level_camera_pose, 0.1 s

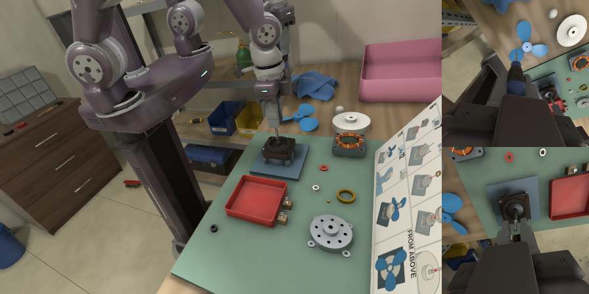R 67 339 552, 0 100 1, -46 1 -89, 21. L 144 240 809, 0 100 0, 41 0 -91, 29. Base. Camera 497, -14 57 81, 97 24 0
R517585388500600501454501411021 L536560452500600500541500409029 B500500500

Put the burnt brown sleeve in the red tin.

R517594388501600501454501411021 L536560452500600500541500409000
